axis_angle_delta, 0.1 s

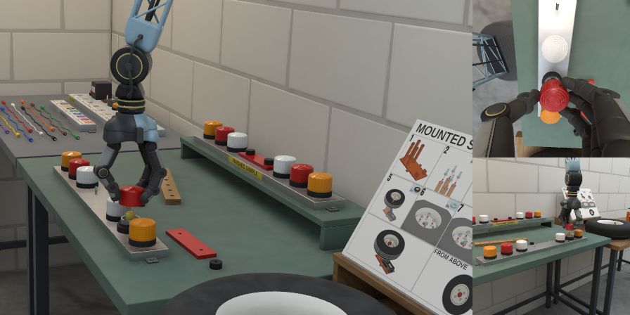R 419 -140 960, -1 -1 -100, 97 -26 0, 48, tips 0 -31 174, 30 26 176, 0 40 179, -30 25 176. Camera -478 -1518 1448, 64 73 -24, 76 -65 5

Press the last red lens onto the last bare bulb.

position: -0.2 0.1 -1.4; rotation: -0.16 -0.99 0.00 2.1; gripper: 3.3; thumb: 0.0 3.0 -1.2; index: 0.0 -1.2 -0.4; middle: 0.0 -3.2 -0.9; ring: 0.0 -1.2 -0.4
